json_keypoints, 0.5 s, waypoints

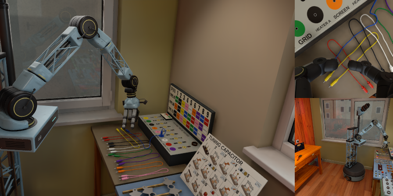R 606 436 864, 17 -13 -98, -29 -95 8, 19, tips 0 -24 157, 30 123 158, 0 18 158, -30 118 163. Base. Camera 609 -1118 1631, 4 93 -35, 100 -2 8
{"arm": {"points": [585.9, 451.7, 981.5, 611.7, 454.2, 862.7, 600.2, 417.2, 865.8], "thumb": [0.0, -23.9, 156.9], "index": [30.3, 123.4, 158.0], "middle": [0.0, 18.2, 158.2], "ring": [-30.3, 118.3, 162.6]}, "base": [0.0, 0.0, 0.000]}

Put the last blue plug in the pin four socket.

{"arm": {"points": [506.0, 521.4, 926.6, 540.7, 521.7, 810.1, 528.1, 484.1, 813.0], "thumb": [0.0, -22.5, 157.9], "index": [30.3, 126.1, 155.4], "middle": [0.0, 20.8, 160.3], "ring": [-30.3, 124.3, 157.1]}}
